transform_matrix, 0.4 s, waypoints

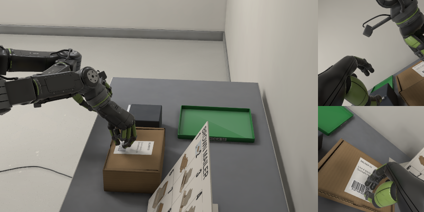R 586 -102 949, -4 0 -100, 99 -13 -4, 9, tips 15 35 124, 24 59 126, 6 58 125, -10 40 66, -22 39 60. L 499 63 998, 80 1 -60, -60 0 -80, 56, tips 15 -12 124, 24 -83 125, 6 -82 125, -10 -40 66, -21 -39 60. Base. Camera 785 -1347 1723, -6 89 -46, 100 7 1
right matrix: 0.129 0.991 -0.036 0.586 0.992 -0.129 -0.002 -0.102 -0.007 -0.036 -0.999 0.949; gripper: 0.009; thumb: 0.015 0.035 0.124; index: 0.024 0.059 0.126; middle: 0.006 0.058 0.125; ring: -0.010 0.040 0.066; little: -0.022 0.039 0.060
left matrix: 0.006 -0.597 0.803 0.499 -1.000 -0.001 0.007 0.063 -0.004 -0.803 -0.597 0.998; gripper: 0.056; thumb: 0.015 -0.012 0.124; index: 0.024 -0.083 0.125; middle: 0.006 -0.082 0.125; ring: -0.010 -0.040 0.066; little: -0.021 -0.039 0.060
base: 0.000 0.000 0.000

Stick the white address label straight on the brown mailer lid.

right matrix: 0.056 0.998 -0.017 0.582 0.998 -0.056 -0.002 -0.154 -0.002 -0.017 -1.000 1.009; gripper: 0.076; thumb: 0.015 0.000 0.124; index: 0.023 0.094 0.125; middle: 0.006 0.092 0.126; ring: -0.010 0.040 0.067; little: -0.021 0.040 0.060
left matrix: 0.005 -0.595 0.803 0.498 -1.000 -0.001 0.005 0.085 -0.002 -0.803 -0.595 1.022; gripper: 0.080; thumb: 0.015 0.001 0.124; index: 0.024 -0.094 0.125; middle: 0.006 -0.095 0.125; little: -0.022 -0.039 0.059
